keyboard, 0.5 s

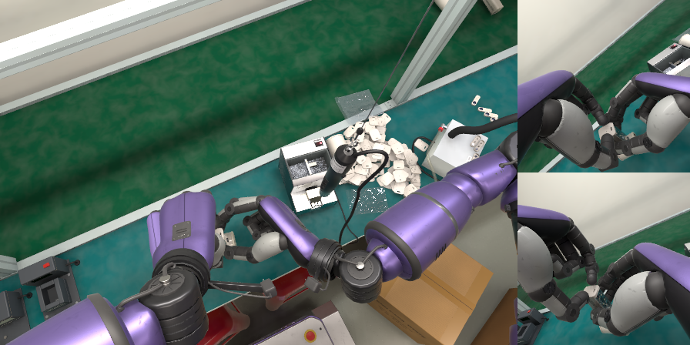R -92 879 163, -87 47 -15, -17 0 98, 23, tips 26 58 217, 41 107 219, 11 107 219, -17 75 98, -39 73 89. L -104 837 164, 8 100 4, 23 2 -97, 10, tips 28 -54 197, 32 -102 199, 11 -79 110, -18 -75 98, -39 -73 89. Camera 1056, 0 94 35, 100 0 0

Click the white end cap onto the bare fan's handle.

R> x15 L> f16 x10
